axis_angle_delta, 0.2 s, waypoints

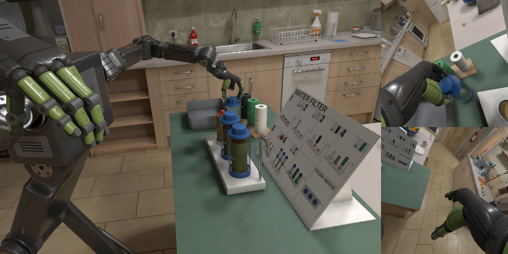R 309 -382 463, 0 0 -100, 100 0 0, 96, tips 15 -12 123, 21 106 124, 4 106 125, -13 107 122, -28 104 102. L 470 528 175, 1 -1 -100, -83 -56 0, 51, tips 14 -13 125, 23 -78 125, 6 -79 125, -10 -43 56, -22 -41 51. Base. Camera 543 -652 595, -21 88 -42, 98 19 -9

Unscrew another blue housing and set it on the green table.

right position: 0.0 0.0 0.0
left position: 0.0 0.0 1.4; gripper: 6.0; thumb: 0.1 0.3 0.0; index: 0.0 -0.5 0.0; middle: 0.0 -0.4 0.0; ring: 0.0 0.2 0.7; little: 0.1 0.2 0.6
base: 0.0 0.0 0.0
